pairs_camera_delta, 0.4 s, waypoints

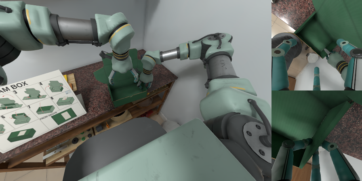R 67 -23 691, -5 63 77, 92 -27 28, 4, tips 0 -21 142, 4 -1 145, -5 -1 146. L -66 -76 485, -6 40 91, -17 -91 39, 121, tips 0 69 146, 59 -34 147, -59 -34 147. Base. Head -24 51. Camera 1391, 0 -62 -79

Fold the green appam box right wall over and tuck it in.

R: position x=+0 y=+0 z=+0 rotation rx=-0.1 ry=-0.1 rz=+0.1 grip=+30 thumb thumb_x=+0 thumb_y=+19 thumb_z=-11 index index_x=-35 index_y=-17 index_z=-35 middle middle_x=+38 middle_y=-18 middle_z=-38 | L: position x=-18 y=-67 z=+16 rotation rx=+3.4 ry=-8.0 rz=-10.1 grip=+1 thumb thumb_x=+0 thumb_y=+1 thumb_z=+0 index index_x=+0 index_y=+0 index_z=+0 middle middle_x=+0 middle_y=+0 middle_z=+0
